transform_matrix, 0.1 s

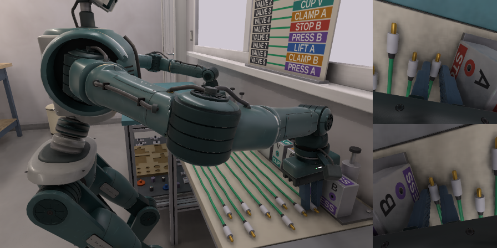R 528 -370 817, 16 -4 -99, -99 0 -16, 16. L 523 302 816, 17 4 -99, 99 2 17, 16. Base. Camera 140 -765 1184, 20 92 -34, 98 -22 0
right matrix: -0.001 -0.987 0.160 0.528 -0.999 -0.005 -0.036 -0.370 0.036 -0.160 -0.986 0.817; gripper: 0.016
left matrix: -0.022 0.986 0.167 0.523 0.999 0.015 0.039 0.302 0.036 0.168 -0.985 0.816; gripper: 0.016
base: 0.000 0.000 0.000

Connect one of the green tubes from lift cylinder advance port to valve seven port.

right matrix: 0.000 -0.987 0.161 0.528 -0.999 -0.006 -0.037 -0.370 0.037 -0.161 -0.986 0.814
left matrix: -0.021 0.986 0.167 0.524 0.999 0.015 0.038 0.302 0.035 0.168 -0.985 0.814
